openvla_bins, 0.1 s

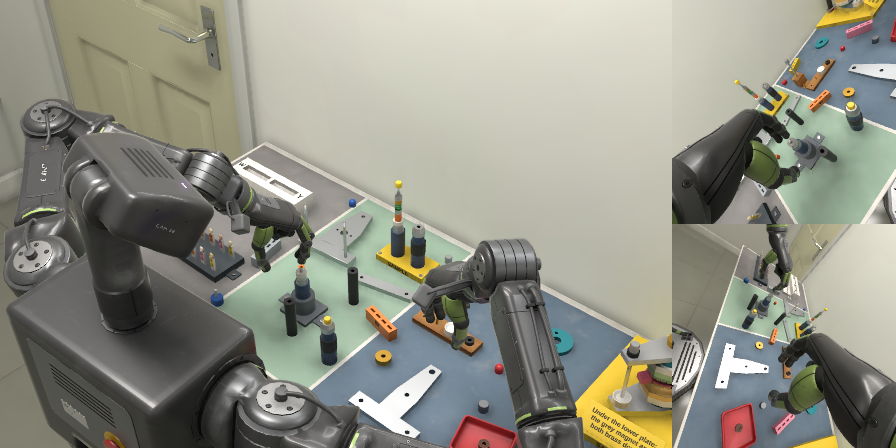R 158 148 1282, 3 78 63, -40 -56 73, 46, tips 15 17 124, 24 77 125, 7 77 126, -10 40 66, -21 39 60. L -90 60 1517, 4 78 62, -92 27 -28, 45, tips 15 -17 125, 23 -77 125, 7 -77 125, -10 -40 66, -21 -40 59. Base. Camera 1926, -3 -78 -62

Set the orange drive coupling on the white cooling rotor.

128 128 128 128 128 128 121 128 128 128 128 128 128 128 128 128 128 128 128 128 128 128 129 125 131 128 128 128 84 128 119 128 129 137 128 128 137 128 128 128 128 128 128 128 128 128 128
